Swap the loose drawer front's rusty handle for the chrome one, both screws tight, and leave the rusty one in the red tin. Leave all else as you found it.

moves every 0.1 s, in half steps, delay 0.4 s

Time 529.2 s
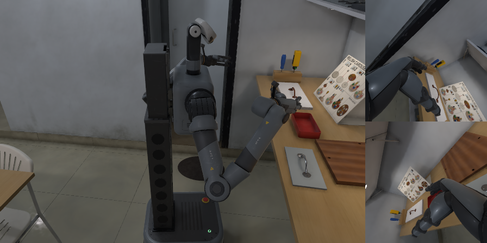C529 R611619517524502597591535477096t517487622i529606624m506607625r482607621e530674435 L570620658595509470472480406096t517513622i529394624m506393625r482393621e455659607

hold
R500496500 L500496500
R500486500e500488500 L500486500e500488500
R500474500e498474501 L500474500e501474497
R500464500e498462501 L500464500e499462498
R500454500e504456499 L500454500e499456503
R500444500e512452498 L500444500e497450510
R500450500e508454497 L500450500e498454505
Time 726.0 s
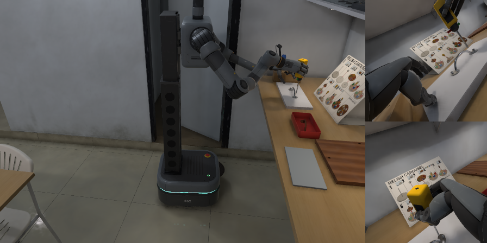C529 R676628635573550547558493419035t524519624i526571625m506570624r486568621e570630574 L685663692550577460440564548064t517492624i527411625m506411625r487460566e567626755

Lt500509500
Lt500510500
Lt500510499
R503506503498500501500 L503518501
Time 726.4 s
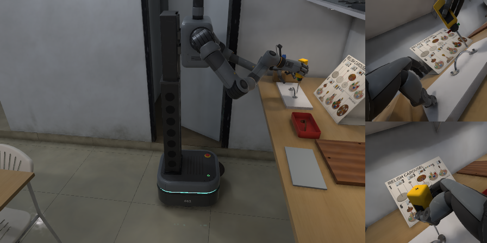C529 R677628635573550547558493419036t523518624i526571625m506570624r486568621e570630574 L685663692550577460440564548065t517493623i527411625m506411625r487460566e567626755

R503508503495502504500 L503516501t500511499
R503510501494502506500 Lt500511499
R503512501494500506500
R501514502496500506500
R503516503
R503518503
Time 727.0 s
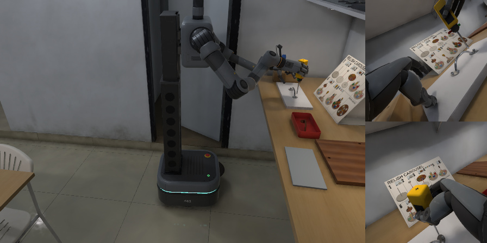C529 R677629634572551546557492419036t523518624i526571625m506570624r486568621e570630575 L686663692550577460440564548066t517494624i527411625m506411625r487460566e568626755

R504518501 Lt500511499
R505516502
R505520502 Lt500511498
R505524502
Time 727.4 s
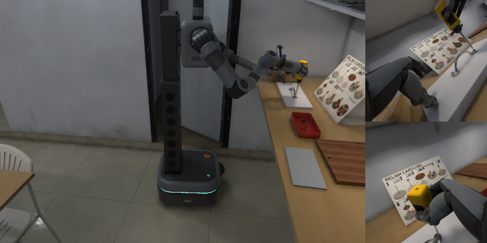C529 R677632634571555544558491419036t523518624i526571625m506570624r486568621e570630575 L686663692550577460440564548067t517495624i527411625m506411625r487460566e568626755

R505528502
R505528502
R505528502
R505528502 Lt501510499
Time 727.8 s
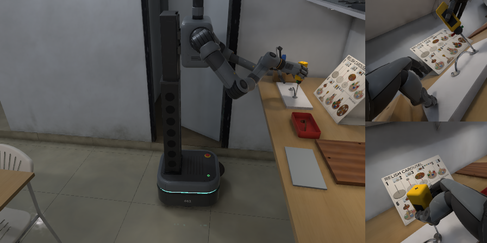C529 R677633634571554545558491419035t524519624i526571625m506570624r486567621e570630575 L686663692550577460440564548067t516495624i527411625m506411625r487460566e568626754

Lt501509499
R505530502 Lt501508499
Rt497529492 Lt502507499
Lt502507499
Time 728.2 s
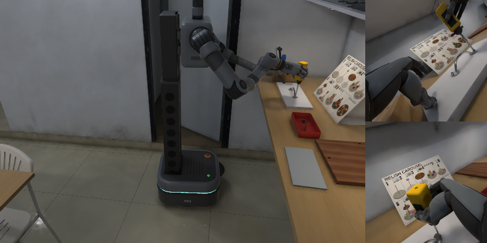C529 R677633634572554545558491419035t525519624i526571625m506570624r486567621e569630575 L686663692551576460440565548068t516495623i527411625m506411625r487460566e568627754

Lt502506499
R505530502 Lt502506499
Lt502506499
R505530502
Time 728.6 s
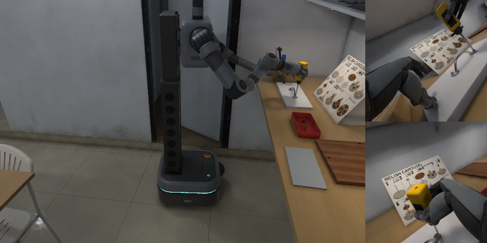C529 R677633634572554545558491419035t525519624i526572625m506570624r486567621e569630575 L685663692551576460440565548067t516495623i527411625m506411625r487460566e567627754

hold
Lt501507499
R505530502
R505528502
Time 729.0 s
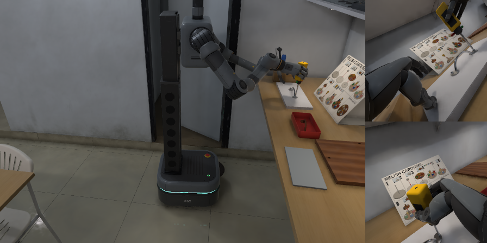C529 R677633634572554545558491419035t525519624i526572625m506570624r486567621e569631575 L685663692551576460440565548067t517494622i527411625m506411625r487460566e567627754

R505524502
R506522504t496529492e485496471
hold
R505520502
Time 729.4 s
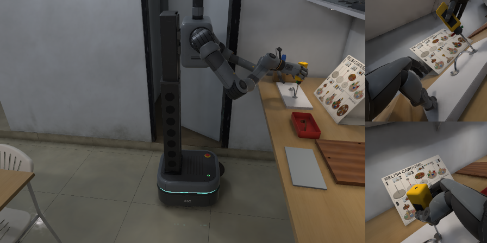C529 R677633634572554545558491419035t525519624i526572625m506570624r486567621e569631575 L685663692551576460440565548067t517495621i527411625m506411625r487460566e567627754

hold
hold
Lt500506500
hold
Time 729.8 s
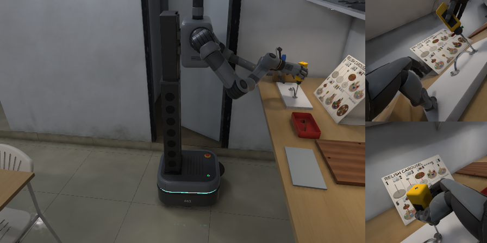C529 R677633634571554545558491419035t524519624i526571625m506570624r486567621e570630575 L685663692551576460440565548068t517495621i527411625m506411625r487460566e567627754

hold
hold
hold
hold
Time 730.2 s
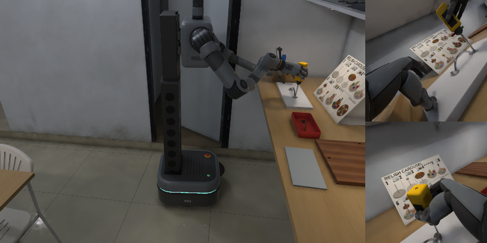C529 R677633634571554545558491419035t524519624i526571625m506570624r486567621e570630575 L686663692550576460440564548068t517495621i527411625m506411625r487460566e567627754

hold
R504518501
hold
hold
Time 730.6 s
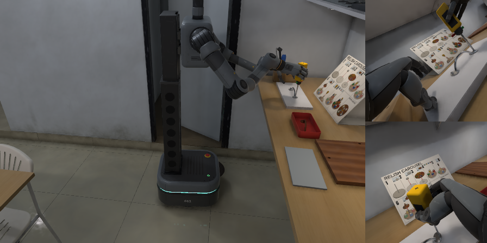C529 R677634634571554545558491419035t524519624i526571625m506570624r486568621e570630575 L686663692550576460440564548068t517495621i527411625m506411625r487460566e567627754

hold
Lt499506499
hold
hold
